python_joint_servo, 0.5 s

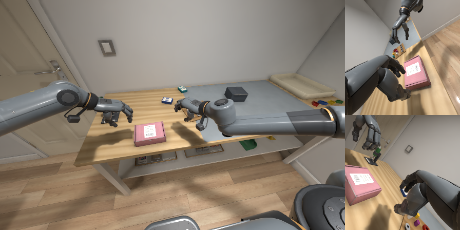R joints 74 94 -96 134 -2 -24 94, 538 -135 151, 38 20 -90, 78 46 43, 47, tips 17 15 124, 26 78 124, 6 79 125, -15 79 121. L joints 61 84 -54 122 110 -50 -25, 527 147 159, 7 -7 -100, -32 94 -9, 47, tips 17 -15 123, 26 -78 125, 6 -78 124, -15 -78 121. Torso joints 577. Base. Head -10 43. Camera 132 -14 538, 72 -13 -68, -17 -98 0
right.servo_j([1.285, 1.640, -1.672, 2.347, -0.028, -0.419, 1.644])
right.gripper.move(0.047)
right.move_thumb(0.017, 0.015, 0.124)
right.move_index(0.026, 0.078, 0.124)
right.move_middle(0.006, 0.079, 0.125)
right.move_ring(-0.015, 0.079, 0.121)
left.servo_j([1.067, 1.460, -0.947, 2.121, 1.919, -0.869, -0.437])
left.gripper.move(0.047)
left.move_thumb(0.017, -0.015, 0.123)
left.move_index(0.026, -0.078, 0.125)
left.move_middle(0.006, -0.078, 0.124)
left.move_ring(-0.015, -0.078, 0.121)
torso.move(0.577)
base.move(0.000, 0.000, 0.000)
head.move(-0.176, 0.751)

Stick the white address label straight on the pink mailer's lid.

finish()
